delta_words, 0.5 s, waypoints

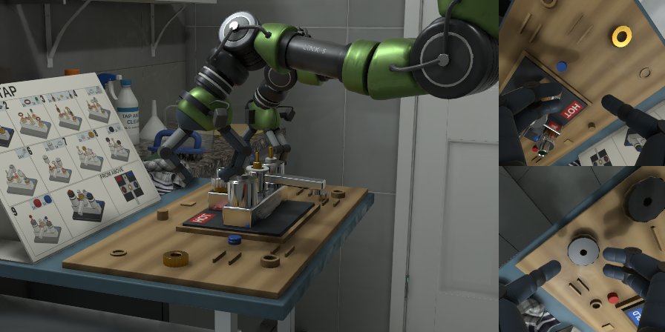R 30 328 1541, 0 100 0, 63 0 -78, 49, tips 0 -34 131, 12 33 132, -12 33 132. L -69 261 1108, 1 100 0, -96 1 -29, 46, tips 0 32 130, 12 -31 130, -12 -31 131. Base. Camera 379, 0 21 98, 100 0 0

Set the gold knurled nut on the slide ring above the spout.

R right 0 open 1t500500500i500499500m500500500 L left 45 down 73 near 92 ccw 4t500500500i500500500m500500500 B500500500
